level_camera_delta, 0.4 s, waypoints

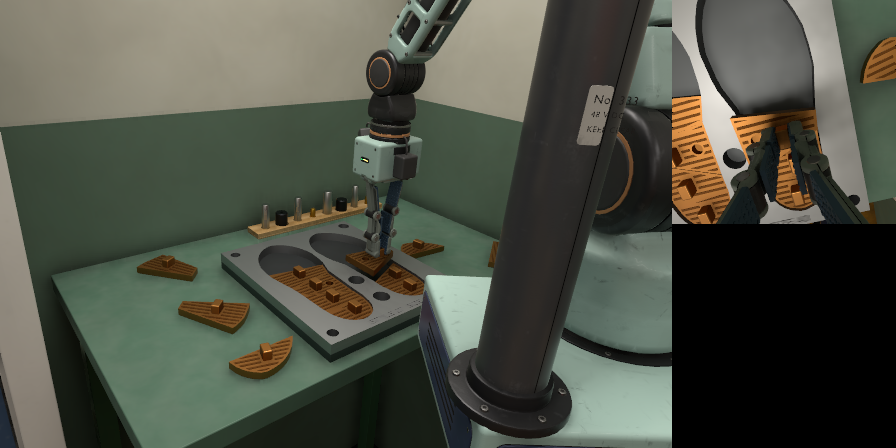R 93 362 776, 0 100 0, 79 0 62, 12. Base. Camera 1284, 2 39 92, 100 -5 0

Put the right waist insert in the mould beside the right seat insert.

R501507501500500500488
